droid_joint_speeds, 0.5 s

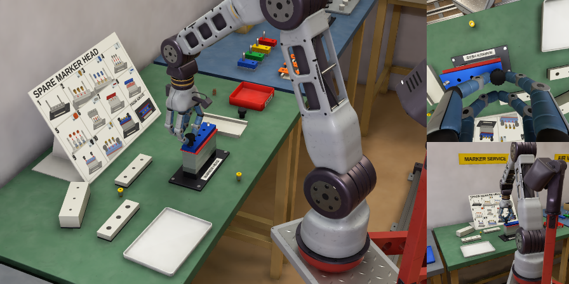R joints 63 16 113 0 51 -94, 504 -419 145, 0 1 -100, 86 51 0, 21, tips 18 -18 146, 18 19 146, -18 6 142, -18 -6 142. Torso joints 378. Base. Camera 1003 908 1078, -33 -76 -56, -91 41 0

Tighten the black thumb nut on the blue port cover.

[0.06, -0.04, 0.06, -0.02, -0.01, 2.16, 0.95, 0.000, -0.017, 0.008, 0.000, 0.024, 0.013, 0.000, 0.023, 0.011, 0.000, -0.023, 0.011, 0.000, 0.000, 0.000, 0.000]
